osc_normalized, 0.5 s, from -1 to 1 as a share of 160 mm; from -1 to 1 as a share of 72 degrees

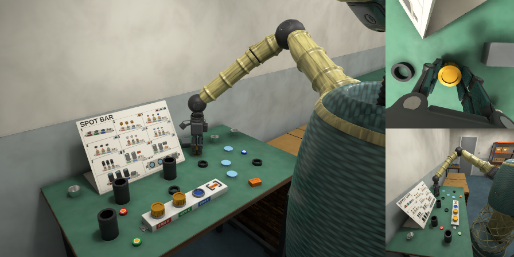R 726 -444 835, 0 -1 -100, 42 -91 1, 44. Base. Camera 111 634 1496, 47 -78 -41, -86 -51 0

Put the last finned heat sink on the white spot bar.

[-0.126, 0.234, 0.299, 0.000, 0.000, 0.000, 0.32, 0.000, 0.000, 0.000]
